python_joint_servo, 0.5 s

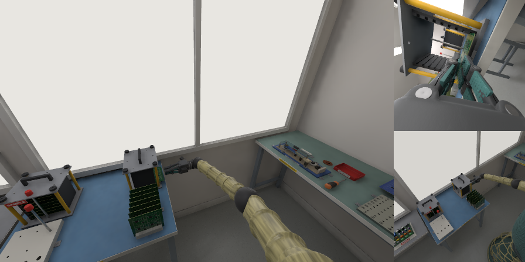R joints 56 19 121 41 149 79 -14, 925 -24 888, -9 100 2, 0 1 -100, 8. Torso joints 739. Base. Camera 138 -25 1615, 85 -23 -48, -26 -97 0
arm.servo_j([0.970, 0.327, 2.110, 0.707, 2.601, 1.377, -0.241])
arm.gripper.move(0.008)
torso.move(0.739)
base.move(0.000, 0.000, 0.000)

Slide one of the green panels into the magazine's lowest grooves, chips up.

arm.servo_j([0.963, 0.278, 2.100, 0.739, 2.588, 1.303, -0.231])
arm.gripper.move(0.009)
base.move(0.000, 0.000, -0.001)
